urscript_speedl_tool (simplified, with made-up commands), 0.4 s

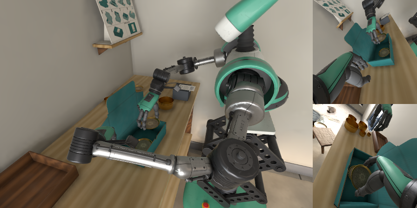R -38 503 657, -1 100 -2, -65 -2 -76, 83, tips 14 -6 124, 24 91 125, 6 92 125, -10 43 56, -22 42 50. L -156 440 420, -2 98 21, 7 21 -98, 26, tips 15 -26 124, 21 -68 126, 4 -67 125, -12 -68 121, -27 -69 109. Base. Camera 628, -1 52 85, 100 1 0

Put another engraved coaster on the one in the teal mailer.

right: speedl(in_tool([-0.009, 0.076, 0.181, -0.03, 0.00, -0.20]), a=5)
right: rq_move(75)
right: set_thumb([0.000, 0.000, 0.000])
right: set_index([0.000, 0.000, 0.000])
right: set_middle([0.000, 0.000, 0.000])
right: set_ring([0.000, 0.000, 0.000])
right: set_little([0.000, 0.000, 0.000])
left: speedl(in_tool([0.000, 0.000, 0.000, 0.00, 0.00, 0.00]), a=5)
left: rq_move(185)
left: set_thumb([0.000, 0.000, 0.000])
left: set_index([0.000, 0.000, 0.000])
left: set_middle([0.000, 0.000, 0.000])
left: set_ring([0.000, 0.000, 0.000])
left: set_little([0.000, 0.000, 0.000])
set_base([0.000, 0.000, 0.000])
